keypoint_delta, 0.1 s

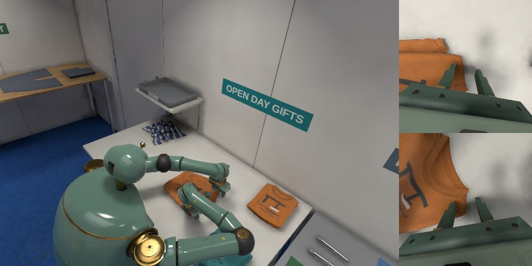R 26 971 721, 16 95 26, 55 13 -82, 46. L 163 969 856, 12 97 22, 72 7 -69, 46. Base. Camera 997, 3 56 83, 100 -5 0

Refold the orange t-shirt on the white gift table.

R501504501499502499499501499 L500505500 B500500500
